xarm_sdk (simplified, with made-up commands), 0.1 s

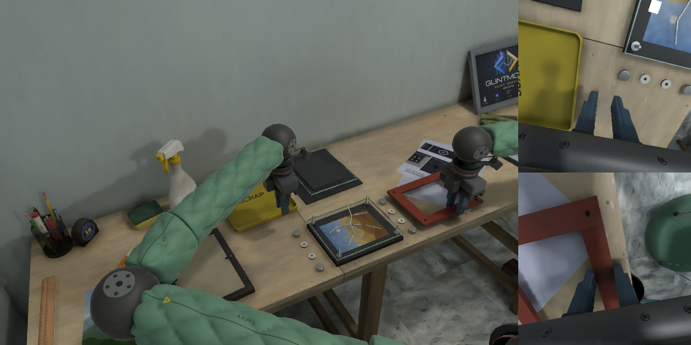R 543 -231 33, 0 0 -100, -100 4 0, 26. L 729 208 92, 0 0 -100, -100 4 0, 20. Camera -35 563 844, 75 -29 -60, -42 -90 -9
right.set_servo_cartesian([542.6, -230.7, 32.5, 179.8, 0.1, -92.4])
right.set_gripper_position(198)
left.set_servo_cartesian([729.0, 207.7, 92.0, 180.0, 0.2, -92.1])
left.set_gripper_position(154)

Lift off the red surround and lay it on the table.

right.set_servo_cartesian([542.9, -230.4, 17.7, 180.0, 0.1, -92.3])
right.set_gripper_position(0)
left.set_servo_cartesian([729.0, 207.5, 92.0, 180.0, 0.1, -92.2])
